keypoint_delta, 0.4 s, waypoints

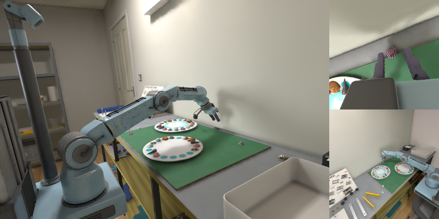R 287 311 1111, 48 87 11, 33 -6 -94, 40. Camera 1221, -2 20 98, 100 9 0

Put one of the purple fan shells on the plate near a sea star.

R501552494488500517501502512
